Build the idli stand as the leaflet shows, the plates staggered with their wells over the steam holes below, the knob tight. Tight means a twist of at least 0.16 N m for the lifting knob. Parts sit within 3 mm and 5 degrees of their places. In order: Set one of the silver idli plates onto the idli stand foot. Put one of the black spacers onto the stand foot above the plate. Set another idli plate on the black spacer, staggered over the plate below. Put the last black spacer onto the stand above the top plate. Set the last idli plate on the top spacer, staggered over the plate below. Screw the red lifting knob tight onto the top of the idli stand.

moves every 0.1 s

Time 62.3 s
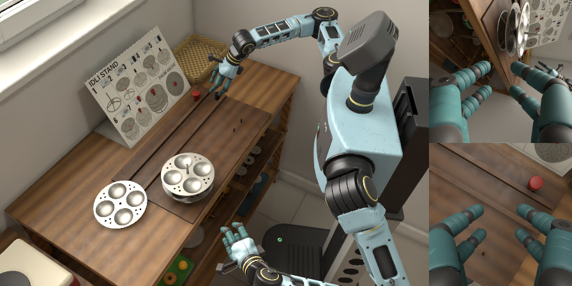C548 R500741540456590500501501600040t519472631i519528631m481528631r481472631e598688563 L509751388465541584484409538024t518520631i519480631m481480631r481520631e604729331

R502536553501526502500
R501533546501523502500
R500529538502520502500
R500523528501515502500
R500518520501511501500
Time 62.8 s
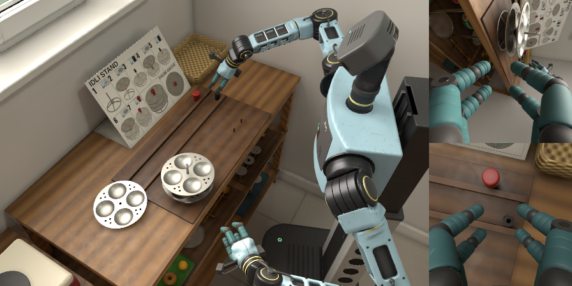C548 R501755560456589515533501594040t519472631i519528631m481528631r481472631e598689563 L509751388465541584484409538024t518520631i519480631m481480631r481520631e604729331

R500511512
hold
hold
hold
hold
R500505500
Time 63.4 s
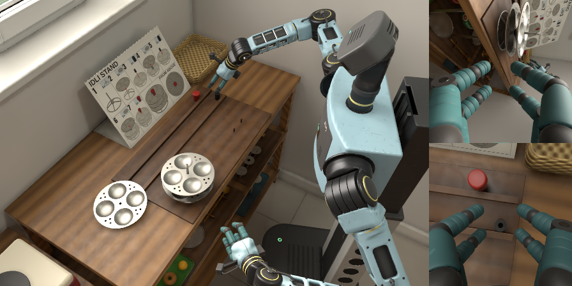C548 R500758563457588518539500592040t519472631i519528631m481528631r481472631e598690563 L509751388465541584484409538024t518520631i519480631m481480631r481520631e604729331

R499512500501501501500
R497518501
R497520501
R497520501
R498518502
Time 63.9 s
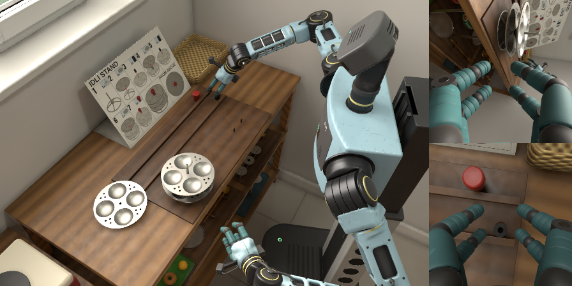C548 R499764564457588519539500592040t519472631i519528631m481528631r481472631e595691562 L509751388465541584484409538024t518520631i519480631m481480631r481520631e604729331

R498516501
R498513501
R499509500
hold
hold
